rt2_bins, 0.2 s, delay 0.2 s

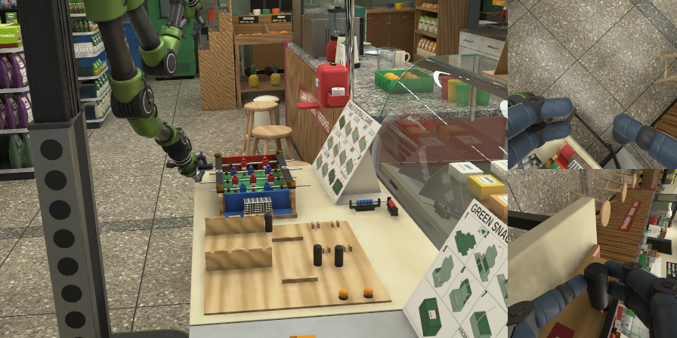R 296 327 862, 39 83 -41, -1 45 89, 15, tips 0 -13 143, 12 19 147, -12 20 147. L 266 706 1303, -22 26 -94, 76 65 0, 36, tips 0 27 129, 12 -26 130, -12 -26 131. Base. Camera 342 -1878 1559, 6 95 -31, 100 -8 -4

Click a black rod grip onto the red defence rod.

0 123 129 129 137 127 128 254 128 128 128 128 129 129 128 129 129 127 128 128 128 128 128 183 128 128 128 128 128 128 128 128 128 128 128 128
